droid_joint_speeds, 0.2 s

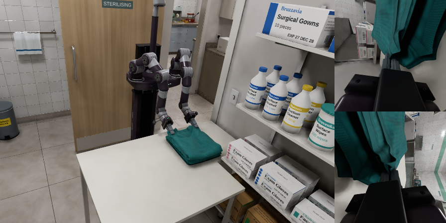R joints -19 55 56 72 19 -71 -89, 538 -99 870, 92 -1 -38, 38 0 92, 9. L joints -14 46 73 61 13 -68 -90, 526 124 869, 92 -1 -38, -38 0 -92, 6. Torso joints 802. Base. Camera 1679 -893 1815, -74 47 -48, 49 87 10

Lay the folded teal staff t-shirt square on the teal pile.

[0.00, -0.02, 0.05, 0.05, -0.04, -0.07, -0.02, 0.93, -0.01, -0.04, 0.05, 0.05, 0.00, -0.06, 0.02, 0.94, 0.000, 0.000, 0.000, 0.00]
